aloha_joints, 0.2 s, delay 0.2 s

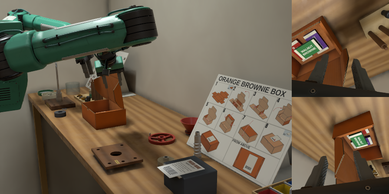R joints 104 32 -105 122 -105 52 25, 513 3 217, 30 43 -85, -92 36 -15, 49. L joints 119 64 -120 125 -93 73 19, 510 306 214, 22 0 -97, 63 76 14, 45. Torso joints 713. Base. Camera -32 -1345 521, 45 86 -24, 88 -47 -3
[2.082, 1.109, -2.093, 2.175, -1.619, 1.279, 0.337, 0.41, 1.816, 0.565, -1.829, 2.128, -1.828, 0.914, 0.445, 0.44, 0.713, 0.000, 0.000, 0.000]

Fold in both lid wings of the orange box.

[2.072, 1.095, -2.074, 2.101, -1.562, 1.251, 0.249, 0.41, 1.880, 0.298, -1.819, 1.887, -1.576, 1.200, 0.814, 0.42, 0.713, 0.000, 0.000, 0.000]
